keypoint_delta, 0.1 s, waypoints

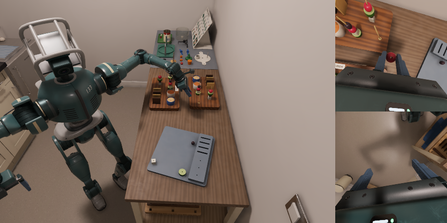R -580 778 332, 0 100 0, 72 0 70, 110. L 145 855 1050, 50 87 -3, -6 0 -100, 27. Base. Camera 1011, 0 70 72, 100 0 0

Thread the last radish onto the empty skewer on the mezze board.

R500500500 L540492550500500505500499496 B500500500
